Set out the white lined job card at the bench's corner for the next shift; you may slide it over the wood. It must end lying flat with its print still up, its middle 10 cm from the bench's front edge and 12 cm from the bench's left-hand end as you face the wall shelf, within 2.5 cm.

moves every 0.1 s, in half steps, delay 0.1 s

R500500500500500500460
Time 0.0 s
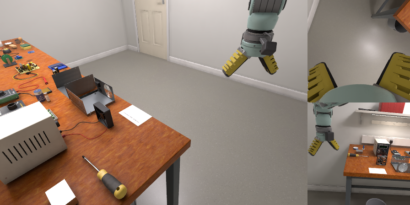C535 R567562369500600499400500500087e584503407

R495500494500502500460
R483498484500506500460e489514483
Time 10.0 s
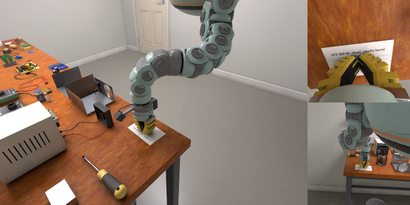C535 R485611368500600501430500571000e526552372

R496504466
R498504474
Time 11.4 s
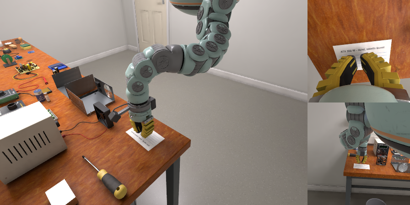C535 R484602360500600500429500571014e524549369

R506450508502500499540
R510450511502500499540
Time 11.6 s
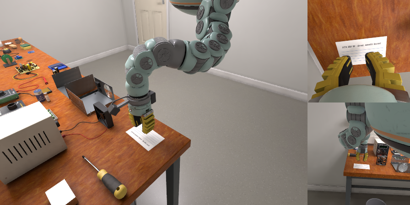C535 R484597360500600499430500571032e525547368

R510452511502500499540
R510462511502500499540e508476489
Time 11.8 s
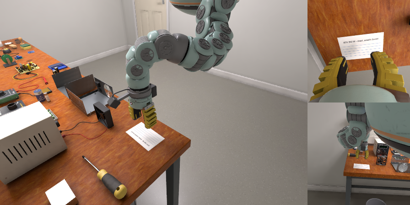C535 R486592361500600499430500571049e526544366

R506472508502500499534e504478491
R505486506
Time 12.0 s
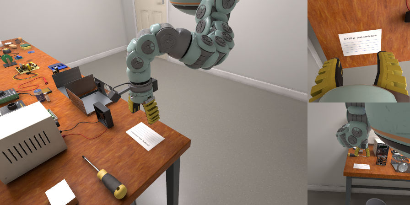C535 R486588362499600500430500571066e527542365

hold
hold
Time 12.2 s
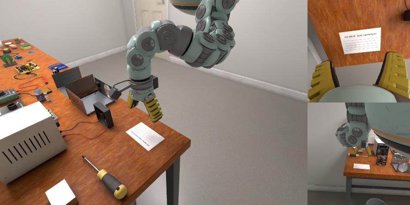C535 R487587363500600500430500571082e527540365

hold
R500500500
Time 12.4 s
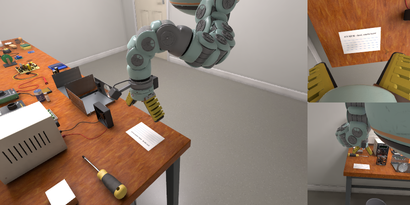C535 R487587363500600500430500571087e527541365

hold
hold
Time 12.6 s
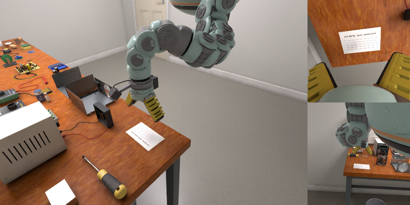C535 R487587363500600500430500571087e527541365

hold
hold
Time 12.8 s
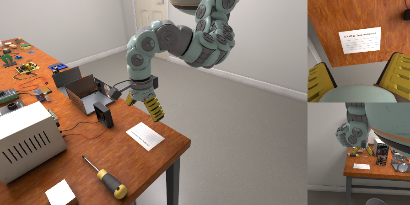C535 R487587363500600500430500571087e527541365

hold
hold
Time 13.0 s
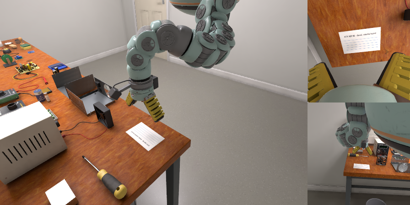C535 R487587363500600500430500571087e527541365

hold
hold
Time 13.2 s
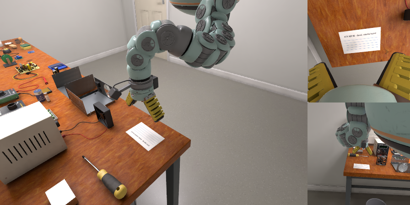C535 R487587363500600500430500571087e527541365

done
